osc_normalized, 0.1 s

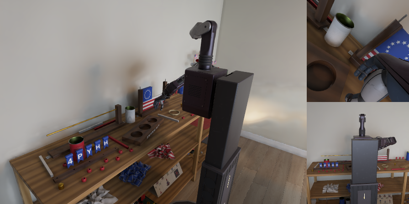R 470 -201 113, 0 1 -100, 100 5 0, 36, tips 12 15 104, 18 63 105, 4 63 105, -10 64 102, -23 66 92. Base. Camera -348 879 701, 58 -72 -37, -77 -64 3

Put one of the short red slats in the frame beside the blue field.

[0.002, 0.004, 0.000, 0.000, 0.000, 0.000, 0.10, 0.000, 0.000, 0.000, 0.000, 0.000, 0.000, 0.000, 0.000, 0.000, 0.000, 0.000, 0.000, 0.000, 0.000, 0.000, -0.002, -0.013, 0.000]
